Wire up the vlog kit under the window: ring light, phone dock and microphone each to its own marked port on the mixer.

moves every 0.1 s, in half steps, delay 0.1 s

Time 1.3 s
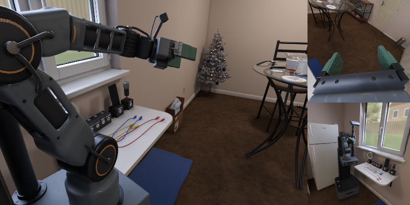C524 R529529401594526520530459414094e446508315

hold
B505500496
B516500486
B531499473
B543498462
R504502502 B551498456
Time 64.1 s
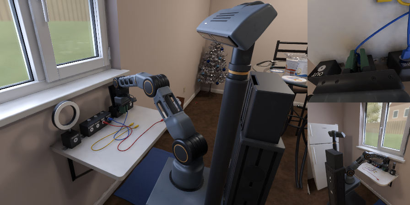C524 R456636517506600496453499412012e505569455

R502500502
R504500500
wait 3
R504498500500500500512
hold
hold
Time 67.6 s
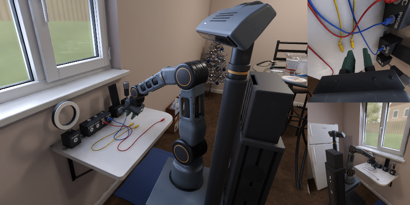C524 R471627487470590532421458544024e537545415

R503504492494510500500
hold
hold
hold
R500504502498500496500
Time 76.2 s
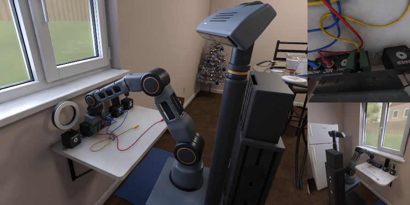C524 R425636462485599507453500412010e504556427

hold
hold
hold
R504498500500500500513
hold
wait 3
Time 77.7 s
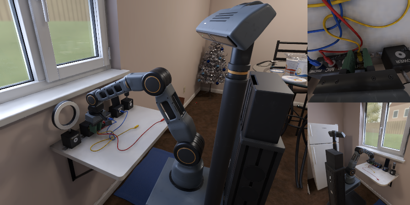C524 R426634462485599508453500412023e506555426

R522468503501518510500
R531468508501530516500
R539474515502540524500
R547480519500548530500
R553482521498554532500
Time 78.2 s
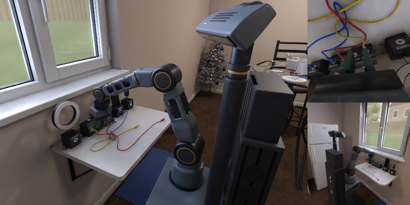C524 R433626464475596513435493425023e517550422

R553486521494554530500
R555490520490554525500
R560494522487556521500
R562496522485558519500
R564498522483558517500
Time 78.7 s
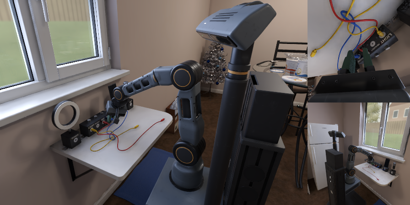C524 R449623469460588525410468469023e534546415

R564504522481558515500
R566508522479560511500
R566512522479558509500
R563516520478558507500
R557516518480552505500
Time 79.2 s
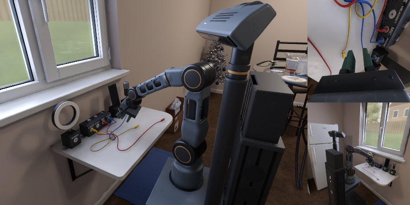C524 R467625475464588531415456528023e542545410

R549516515482544503500
R535512510488532501500
R520506507494520500500
R510502503496510500500
hold
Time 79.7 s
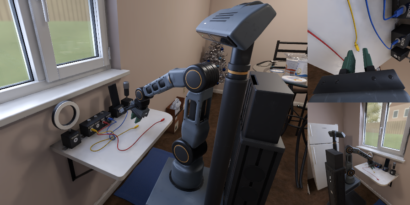C524 R478628478472591530433459562023e544545408

hold
R500504502500498496500
R498510504497498490500
R496516506495496484500
R495522508495494478500
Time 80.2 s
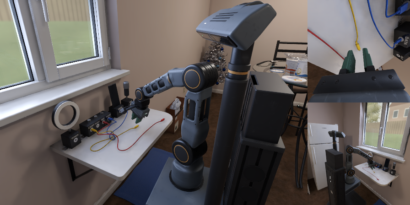C524 R479629479476593528433463564023e542545410

R495528512492494472500
R495532512490494469500
R495532512488492471500
R495530510488492473500
R497528508493494478500
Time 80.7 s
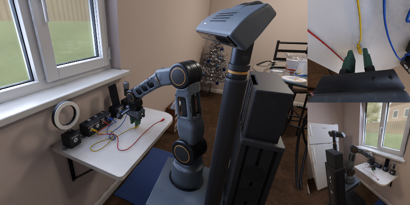C524 R477637482499598519422487561023e530546421

R498526506495496486500
R500520502495498492500
R498516500
R500510500
R500506500
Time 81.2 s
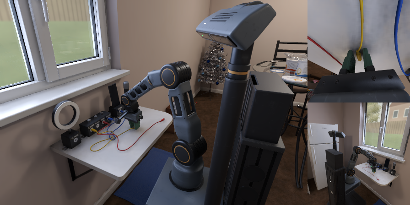C524 R477643483510599514419500559023e523549427

R500504500
hold
R500502500500500500477
hold
hold
hold
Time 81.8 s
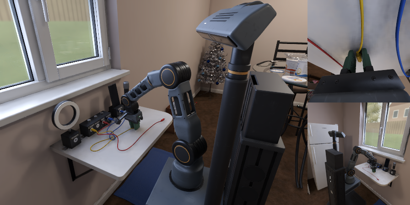C524 R477644483510599514419500559014e523549428

hold
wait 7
R500496500
R498488500
R496476498502498502500
R492466495502494504500
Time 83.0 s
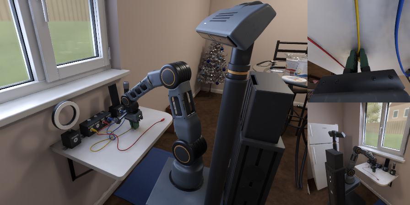C524 R477643483510599514419500559010e523549427

R481458485503484510500
R468454474503474518500
R458454465508462526500
R447458457512454529500
R443458452516450529500
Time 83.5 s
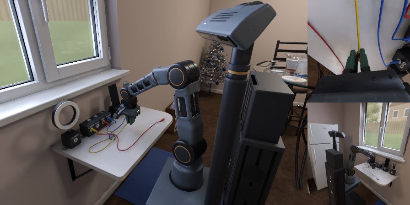C524 R470631478494598519410486541010e531546419

R441460450518450527500
R438470448519448521500
R434480444519446515500
R432488436518442507500
R432494434518442501500
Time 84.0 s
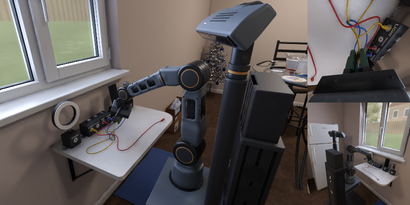C524 R455623465464590524407464495010e539545412

R431498432520440499500
R432500434520442497500
R431498432520442495500
R434496434518442493500
R440496440516448493500
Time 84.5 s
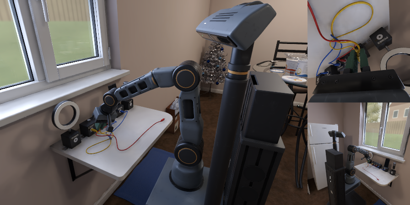C524 R434621445453587516428473436010e532546414

R449498449514456493500
R461498462510468495500
R476498478506480498500
hold
R498500498
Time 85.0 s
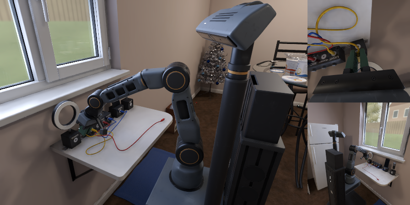C524 R421620433453588509455485412010e523547414

R500500500500500502500
hold
R500500500500500500500
hold
R500504500500500496500
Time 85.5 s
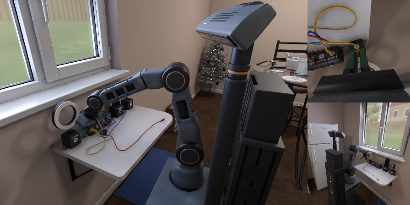C524 R421620433452588509456485411010e523547414

R500512502499500492500
R498524502499500484500
R498534502498502476500
R498540504500502472500
R498544504500500470500
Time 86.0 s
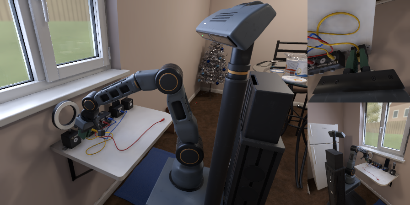C524 R421626433466594508454491412010e517549415

R494542504498500474500
R490534507499502480500
R487524509501502488500
R483516509502500494500
R485508509
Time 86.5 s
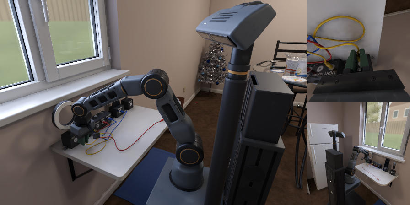C524 R418635435485598508452500412010e504555417

R485504509
R486500507
R486500507
R488500507
R486498507
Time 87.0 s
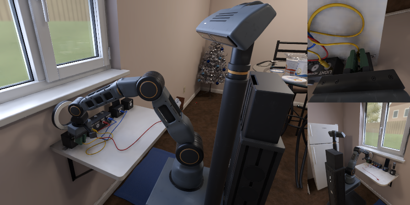C524 R414636437485599508453500412010e500557419

R487498509
R487498509
R486498507
R486500507
hold
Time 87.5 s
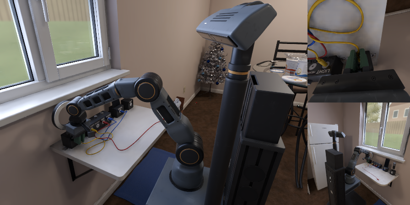C524 R413636438486599507453500412010e497559419

hold
R496498502
R498500502
R500500500
R504500500
hold
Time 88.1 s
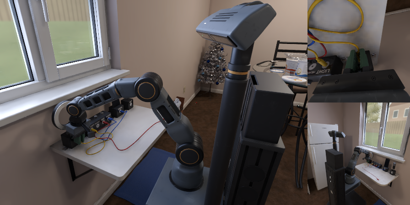C524 R412636438485599508453500412010e498558419

hold
hold
R504498500500500498512
hold
hold
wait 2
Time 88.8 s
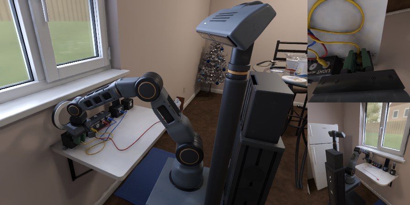C524 R413636438485599508453500412022e498558419

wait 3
R500494500
R502488500
R508478499500502502500
R516468503500506504503
R531466514501514508500
